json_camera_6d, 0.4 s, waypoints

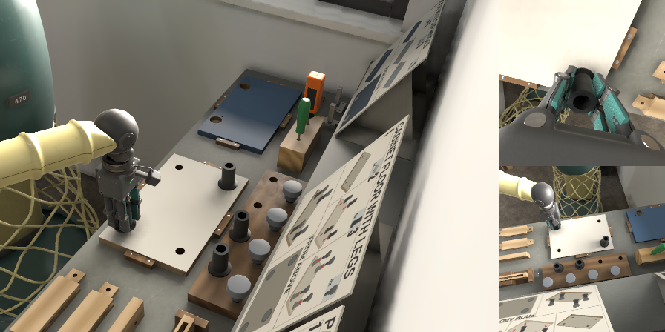R -277 111 1144, -8 77 64, -38 56 -73, 30. Camera 894, 9 -77 -63
{"arm": {"position": [-0.277, 0.111, 1.144], "rotation": [0.921, 0.302, -0.245, -0.380, 0.565, -0.732], "gripper": 0.030}}

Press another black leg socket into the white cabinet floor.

{"arm": {"position": [-0.278, 0.117, 1.149], "rotation": [0.922, 0.298, -0.248, -0.379, 0.563, -0.734], "gripper": 0.000}}
